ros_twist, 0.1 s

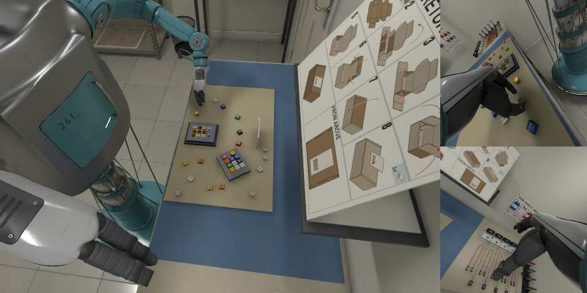R 472 -287 529, 0 0 -100, 100 0 0, 96, tips 15 -12 123, 21 106 124, 4 106 125. L 283 386 36, 0 0 -100, -35 94 0, 17, tips 15 -25 125, 15 -70 125, 6 -44 74. Base. Camera 628 -307 818, -20 52 -83, 95 32 -3

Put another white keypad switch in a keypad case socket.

right_twist: {linear: {x: 0.000, y: 0.000, z: 0.000}, angular: {x: 0.00, y: 0.00, z: 0.00}}
right_gripper: {position: 0.096}
right_thumb: {thumb_x: 0.000, thumb_y: 0.000, thumb_z: 0.000}
right_index: {index_x: 0.000, index_y: 0.000, index_z: 0.000}
right_middle: {middle_x: 0.000, middle_y: 0.000, middle_z: 0.000}
left_twist: {linear: {x: -0.002, y: 0.000, z: -0.025}, angular: {x: 0.00, y: 0.00, z: 0.00}}
left_gripper: {position: 0.010}
left_thumb: {thumb_x: 0.001, thumb_y: -0.020, thumb_z: 0.000}
left_index: {index_x: 0.001, index_y: 0.018, index_z: 0.001}
left_middle: {middle_x: 0.000, middle_y: 0.000, middle_z: 0.000}
cmd_vel: {linear: {x: 0.000, y: 0.000}, angular: {z: 0.00}}
